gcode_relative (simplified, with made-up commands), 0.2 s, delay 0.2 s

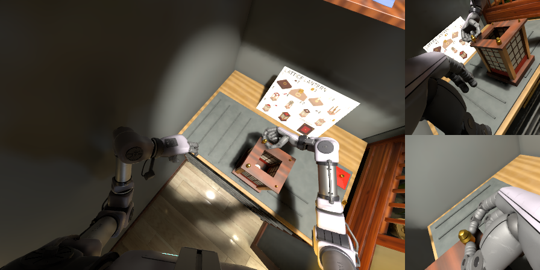R 464 -250 253, -33 78 -53, 94 26 -19, 5, tips 15 29 108, 22 55 110, 5 44 67, -12 41 59, -27 39 54. L 330 89 323, -5 -18 -98, -51 85 -13, 63, tips 15 -7 124, 24 -86 126, 5 -86 126, -11 -40 66, -27 -38 59. Base. Camera 215 7 879, 36 5 -93, 13 -99 0

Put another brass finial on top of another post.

T1 G91 G1 X0.1 Y0.0 Z-3.8 A0.0 B0.0 C0.0 S0.0
T2 G91 G1 X0.0 Y0.0 Z0.0 A0.0 B0.0 C0.0 S63.5
